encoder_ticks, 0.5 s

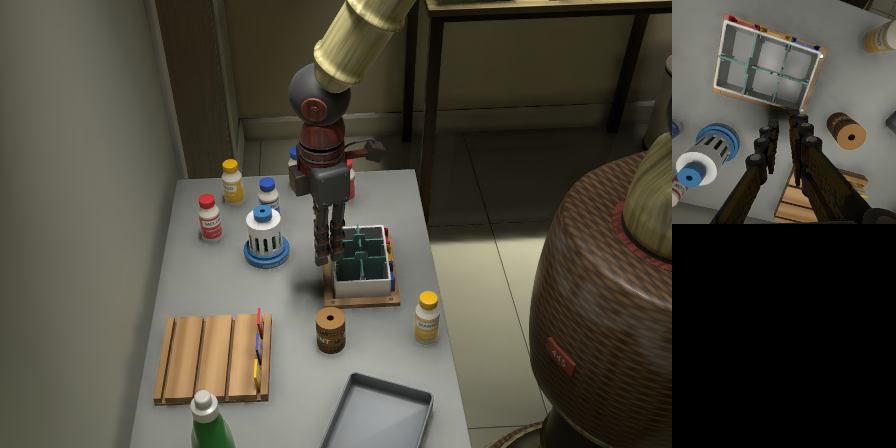R joints 35 16 35 99 0 30 -32, 445 -291 102, 0 0 -100, 7 100 0, 13. Torso joints 282. Base. Camera 797 497 914, -32 -68 -66, -90 44 -2
2450,2225,2447,3177,2054,2389,1686,13,282,0,0,2048

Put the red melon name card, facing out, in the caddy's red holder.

2412,2259,2434,3133,2051,2411,1484,14,282,0,0,2048
